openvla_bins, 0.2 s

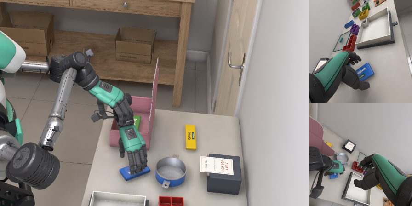R -126 41 1440, 1 80 60, 99 8 -13, 42, tips 15 18 125, 21 75 125, 4 76 125, -12 76 122, -27 78 109. L -93 211 1635, -6 81 59, -48 -54 69, 77, tips 15 -1 124, 21 -93 125, 4 -93 125, -12 -94 122, -28 -95 107. Base. Camera 2095, 6 -79 -61

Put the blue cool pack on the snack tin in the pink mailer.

128 128 128 127 127 127 112 128 128 128 128 128 128 128 128 128 128 128 128 128 128 128 130 130 127 131 127 128 205 128 128 128 128 128 128 128 128 128 128 128 128 128 128 128 128 128 128
